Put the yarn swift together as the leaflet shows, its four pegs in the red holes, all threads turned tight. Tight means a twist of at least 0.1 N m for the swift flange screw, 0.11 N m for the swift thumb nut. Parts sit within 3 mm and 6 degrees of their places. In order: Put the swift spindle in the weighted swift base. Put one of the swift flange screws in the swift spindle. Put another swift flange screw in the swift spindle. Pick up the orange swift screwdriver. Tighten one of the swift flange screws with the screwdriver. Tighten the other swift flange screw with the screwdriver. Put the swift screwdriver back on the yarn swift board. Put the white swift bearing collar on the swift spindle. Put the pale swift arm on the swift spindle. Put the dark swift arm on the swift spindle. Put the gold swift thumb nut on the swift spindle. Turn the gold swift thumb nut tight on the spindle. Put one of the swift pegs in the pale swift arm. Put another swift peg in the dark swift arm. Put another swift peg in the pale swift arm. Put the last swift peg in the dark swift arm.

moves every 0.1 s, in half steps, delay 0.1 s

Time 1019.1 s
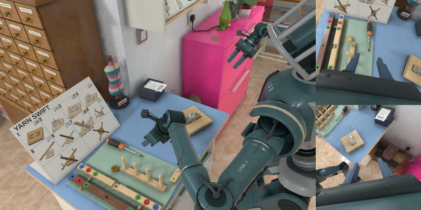C539 R581667531438576484475500597055e689642538 L476682416454582535561500579050e524641325

L437532414500492500500e538512473
L440542417500492500500e533510480
L445554423498492501500
L450564429498492501500
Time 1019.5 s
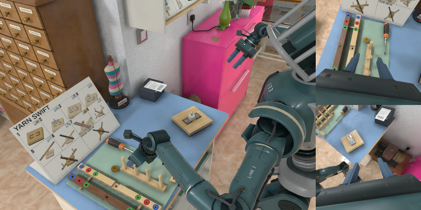C539 R581667531438577484475500597055e689642538 L461690396453582532556500583050e533643319

L463572445500494500500
L476570463500496500500
L486554480500496500500
L491534489
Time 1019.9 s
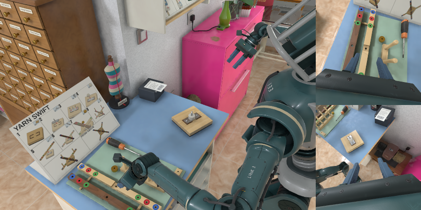C539 R581667531438577484475500597055e689642538 L453705386452582530553500585050e532642319

L496516495
hold
hold
hold
hold
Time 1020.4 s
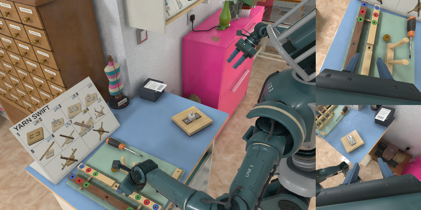C539 R581667531438577484475500597055e689642538 L452708385451582530552500585050e532642319

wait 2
L497514503
L494530505
L492542507
L492542507498498501500
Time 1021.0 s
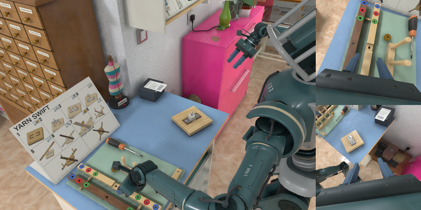C539 R581667531438577484475500597055e689642538 L452712386451582530552499585050e529642321

L492536507
L493526504500500500500
L496514501
hold
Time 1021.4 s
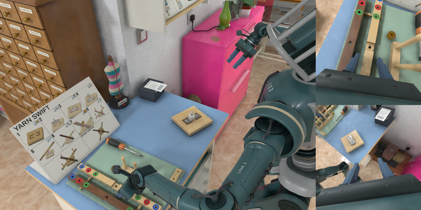C539 R581667531438577484475500597055e689642538 L450718387451582529551500586050e526643323

hold
L500500500500500500460
L500500500500500500460
L500500500500500500460
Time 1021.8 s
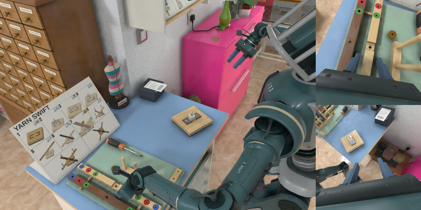C539 R581667531438577484475500597055e689642538 L450719387451582529551500586040e526643323

L500500500500500500460
hold
hold
hold
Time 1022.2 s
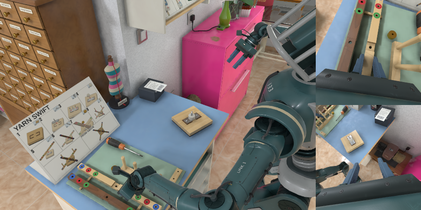C539 R581667531438577484475500597055e689642538 L450719387451582529551500586025e526643323

hold
L500492500
L500482500
L501470504
L505456509
L512432514
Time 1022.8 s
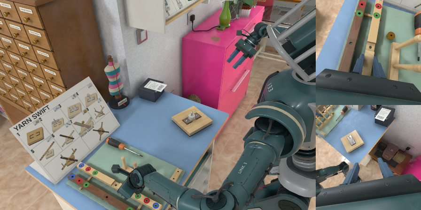C539 R581667531438577484475500597055e689642538 L450716387451582529551500586025e527643323

L520412523500502500500
L531408539500508500500
L541418554500514500500
L551436569501522502500
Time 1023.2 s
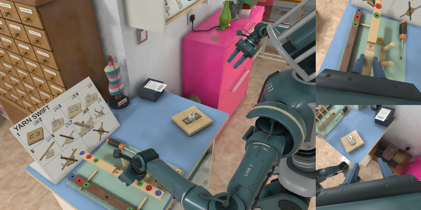C539 R581667531438577484475500597055e689642538 L456697394452582531555500584025e530642320

L560456580501530502500
L568474589500536500500
L570490591500538500500
L571502592502538499500
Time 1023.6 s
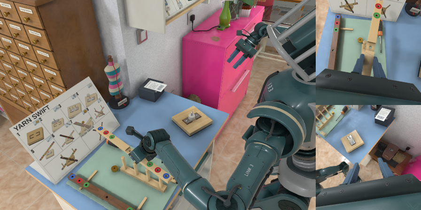C539 R581667531438577484475500597055e689642538 L467689408458582539569501572025e528641322

L571506589502538499500
L573510588500538500500e460496534
Re502496499 L571512586500538500500e459490541
Re501500502 L573514588502538499500e454488547
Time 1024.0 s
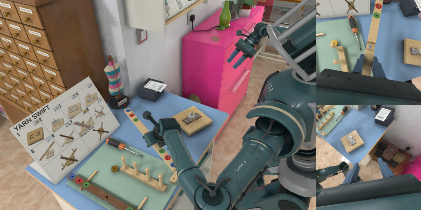C539 R581667531438577484475500597055e689642538 L483690427471582549587501550025e521641328

L571512586502536499500e455492555
L573512585500536500500e454494563
L573512585500536500500e452496570
L574512587500534500500e453496577
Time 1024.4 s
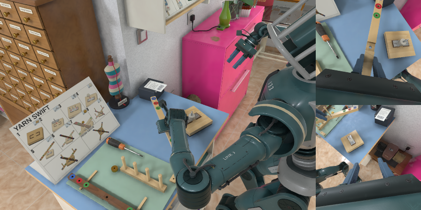C539 R581667531438577484475500597055e689642538 L501693447488583555598500521025e508639344

L574512587502534499500e457496582
L572512584503534500500e463498589
L570516582502532499500e468502595
Re503494500 L565518576500528500500e476504589
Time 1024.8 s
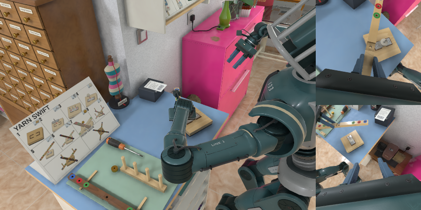C539 R581667531438577484475500597055e689643538 L517696465503582557600500495025e500639364

L555516561500524500500e484508577
L535518538503514500500e492508549
L514520517503506500500
L504512505
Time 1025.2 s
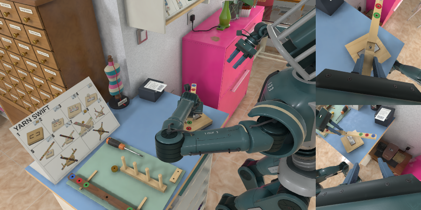C539 R581667531438577484475500597055e689642538 L527700476511582556598500481025e498640375

hold
L500500500500500500500
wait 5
L499500498
L499504498
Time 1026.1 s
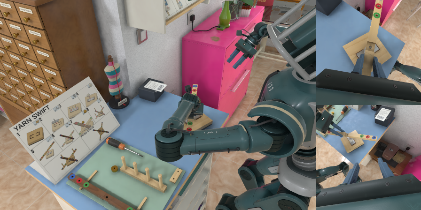C539 R581667531438577484475500597055e689642538 L527701476511582556598500481025e498640376

L500508500
L500510500
L500512500
L500512500
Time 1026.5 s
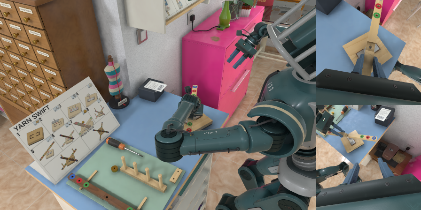C539 R581667531438577484475500597055e689642538 L527703476511582556598500481025e498642376

L500508500
L500506500
L500506500
L500506500
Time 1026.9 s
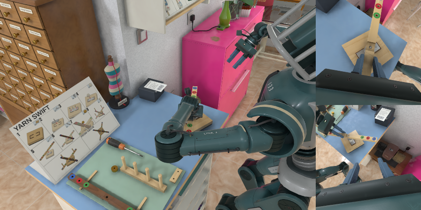C539 R581667531438577484475500597055e689642538 L527705476511582556598500481025e498643376

L502504499
L502508499499500498500
L502512499
L500500500500500500500
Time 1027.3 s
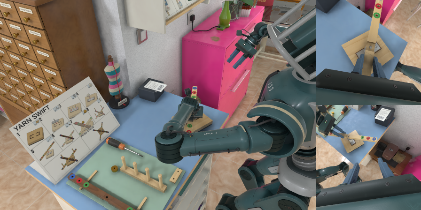C539 R581667531437576484475500597055e689642538 L527705476511581557598500481025e498643375

hold
hold
L500498500
hold
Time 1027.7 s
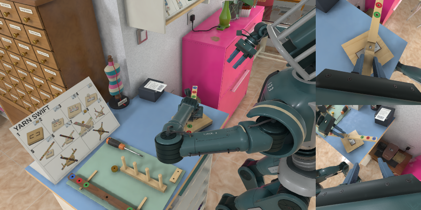C539 R581667531438577484475500597055e689642538 L527705476511582556598500481025e498643376

L500498500500500500500
L502498499497500500500
L502500499494500500500
L502500499494500500500
L502502499
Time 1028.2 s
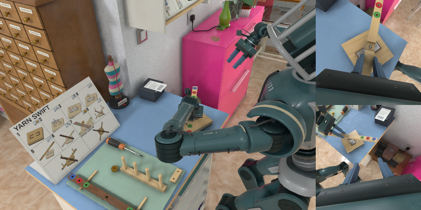C539 R581667531438577484475500597055e689642538 L527705476511583555598499481025e498642376

L500504500
L500506500
L500508500
L500510500
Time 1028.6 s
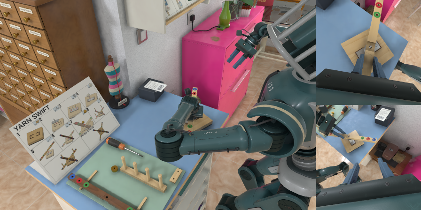C539 R581667531438577484475500597055e689642538 L527706476511584554598499481025e498643377

L500510500
L500510500
L500510500
L500508500
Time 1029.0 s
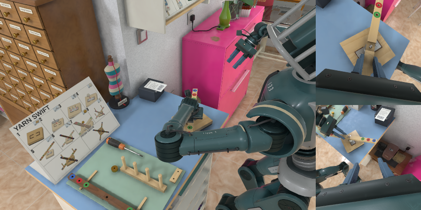C539 R581667531438577484475500597055e689642538 L527709476511584554598499481025e498644378

L500504500
hold
hold
L502502499499500498519
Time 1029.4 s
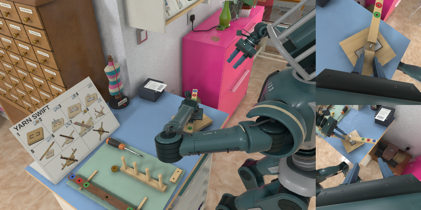C539 R581667531438576484475500597055e689642538 L527709476511583554598499481025e498644377

hold
hold
hold
hold
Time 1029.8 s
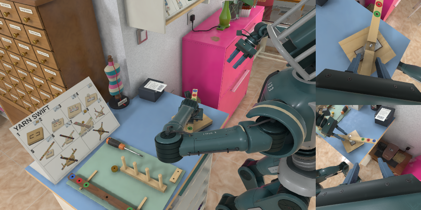C539 R581667531438577484475500597055e689642538 L527710476512584554598498481044e498645377

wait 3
L499488496
L496474493500500500506
L494464490501496502500
L489462484501492502500
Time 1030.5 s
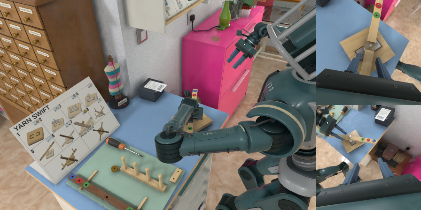C539 R581667531438577484475500597055e689642538 L527707475512584553598498481046e498643376

L472456464500486500500
L456448443500482500500e516472423
L443452428501478502500
L438462421501476502500
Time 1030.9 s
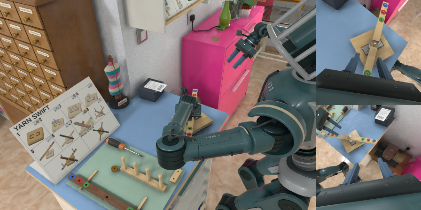C539 R581667531438576484475500597055e689642538 L521698468506583555600499490050e500639366

L437472417501474502500
L436476416503472500500
L436480416503472500500
L434484414501472502500
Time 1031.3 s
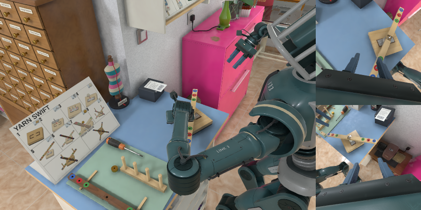C539 R581667531437576484475500597055e689642538 L506690448493582557599500512050e511639340

L433488415501472502500
L432492414501470502500
L433496413501470502500
L434496414501470502500e555512453
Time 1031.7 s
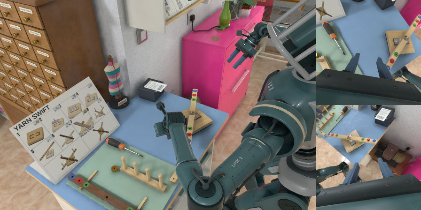C539 R581667531438576484475500597055e689642538 L493688433482581555595500530050e520640329

L433498413501470502500e553514460
L433500413503470503500e548512467
L435506411503470503500e546510471
L435510411501470502500
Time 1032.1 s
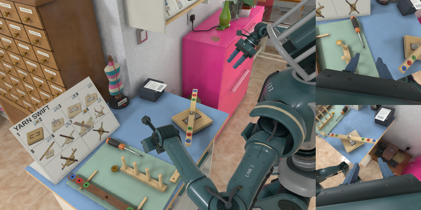C539 R581667531438577484475500597055e689643538 L479687415469580552586501550050e531642320

L435512411501472502500
L436516413501472502500
L437522414501472502500
L437530414501472502500e513506494
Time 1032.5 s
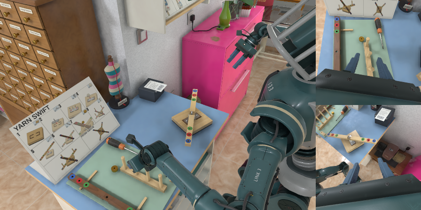C539 R581667531438576484475500597055e689642538 L463691394457579544572500569050e538643315

L441540419501474502500e506506498
L445546423501476502500e500502500
L455554438501480502500e493496504
L468558456501482502500e491500505
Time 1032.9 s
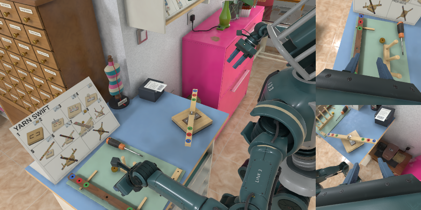C539 R581667531438577484475500597055e689642538 L450699378449578537558500581050e538644315

L481544474501488502500
L491528487500494503500
L498514494500496500500
L499504498500498500500
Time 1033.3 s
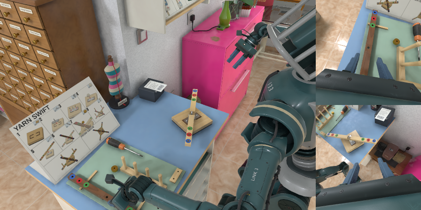C539 R581667531438577484475500597055e689642538 L446708373446577534552500585050e537644316

hold
hold
hold
hold
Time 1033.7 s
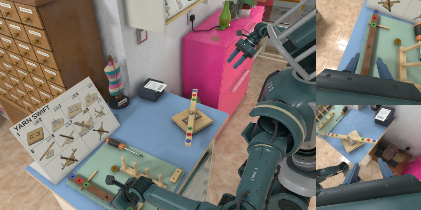C539 R581667531438577484475500597055e689642538 L446708373446577533551499586050e537644316

hold
L497514503
L491530505499500498500
L488540508
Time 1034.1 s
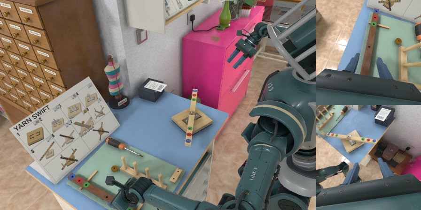C539 R581667531438576484475500597055e689642538 L446710373446577533551500586050e536644317

L488540508
L490534506
L493526504
L496514501
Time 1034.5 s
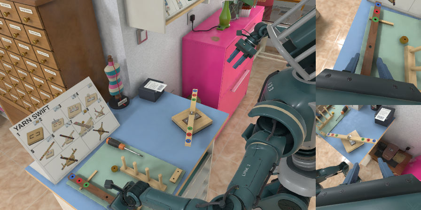C539 R581667531438577484475500597055e689642538 L443718374446578533551499586050e530643321

hold
hold
L501500502500500500460
L501500502500500500460
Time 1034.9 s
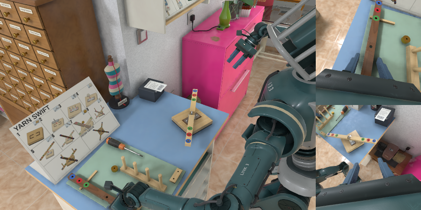C539 R581667531438577484475500597055e689642538 L443719374446578533551500586050e529643321

L500500500500500500460
L500500500500500500460
hold
L500500500
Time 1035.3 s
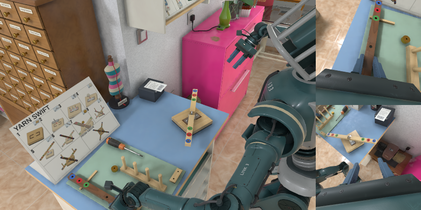C539 R581667531438577484475500597055e689642538 L443719375446578533551499586025e529643321

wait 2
L500492500
L500482500
L501468504
L505456509500498500500
